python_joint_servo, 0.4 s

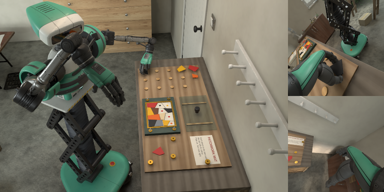R joints 124 44 -71 66 -99 104 -160, 507 -305 640, 0 0 -100, 100 0 0, 96, tips 15 -12 123, 21 106 124, 4 106 125, -13 107 122, -28 104 102. L joints -37 56 38 66 95 -99 -130, 146 598 30, 0 0 -100, -6 100 0, 50, tips 15 -14 125, 24 -78 125, 6 -79 125, -10 -40 65, -22 -39 58. Torso joints 389. Base. Camera 1012 -924 1319, -38 65 -66, 88 47 -4
right.servo_j([2.171, 0.766, -1.240, 1.148, -1.735, 1.817, -2.788])
right.gripper.move(0.096)
right.move_thumb(0.015, -0.012, 0.123)
right.move_index(0.021, 0.106, 0.124)
right.move_middle(0.004, 0.106, 0.125)
right.move_ring(-0.013, 0.107, 0.122)
right.move_little(-0.028, 0.104, 0.102)
left.servo_j([-0.643, 0.971, 0.655, 1.158, 1.665, -1.729, -2.273])
left.gripper.move(0.050)
left.move_thumb(0.015, -0.014, 0.125)
left.move_index(0.024, -0.078, 0.125)
left.move_middle(0.006, -0.079, 0.125)
left.move_ring(-0.010, -0.040, 0.065)
left.move_little(-0.022, -0.039, 0.058)
torso.move(0.389)
base.move(0.000, 0.000, 0.000)

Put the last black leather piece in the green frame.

left.servo_j([-0.659, 0.970, 0.679, 1.176, 1.667, -1.740, -2.261])
left.gripper.move(0.047)
left.move_thumb(0.015, -0.016, 0.124)
left.move_middle(0.006, -0.077, 0.125)
left.move_ring(-0.010, -0.040, 0.064)
left.move_little(-0.021, -0.040, 0.057)
